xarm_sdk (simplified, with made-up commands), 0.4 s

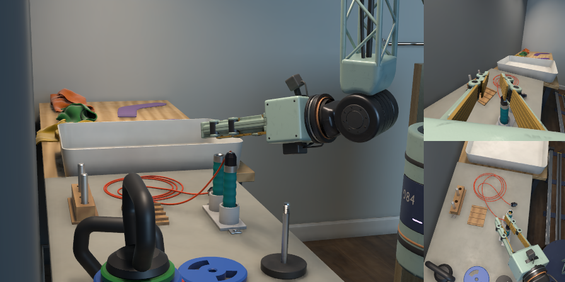R 631 15 215, 54 -80 -24, -84 -52 -17, 35. Camera 999 1250 494, -27 -94 -23, -96 27 2
arm.set_servo_cartesian([631.5, 15.4, 215.1, -144.6, -73.1, -92.5])
arm.set_gripper_position(171)

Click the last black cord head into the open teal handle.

arm.set_servo_cartesian([642.2, -22.2, 201.9, -165.8, -58.8, -65.8])
